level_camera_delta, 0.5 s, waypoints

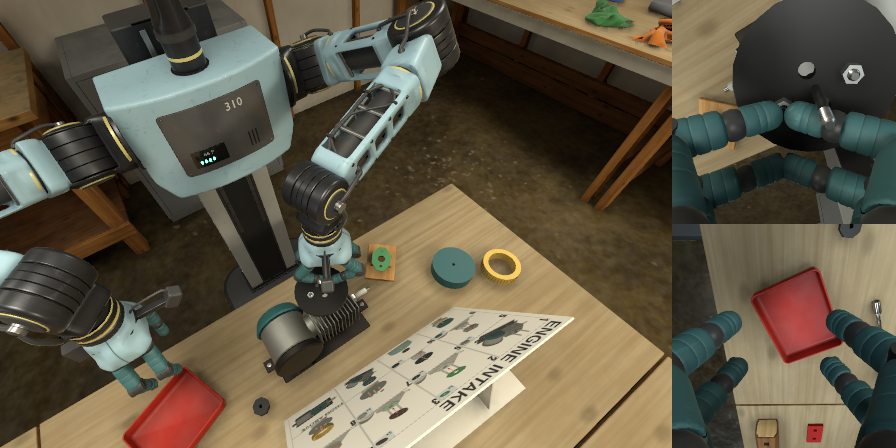R -309 507 151, 1 100 0, 55 0 -84, 54, tips 18 -35 131, 19 35 131, -19 34 131, -19 -35 131. L -48 542 297, 0 100 0, -100 0 -8, 0, tips 19 8 109, 19 -9 109, -19 -5 108, -19 5 108. Base. Camera 723, -5 79 61, 100 7 0

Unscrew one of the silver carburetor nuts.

R501500501500500500501t500500500i500500500m500500500r500500500 L513501497500587501508t500504500i500496500m500495500r500505500 B501500500
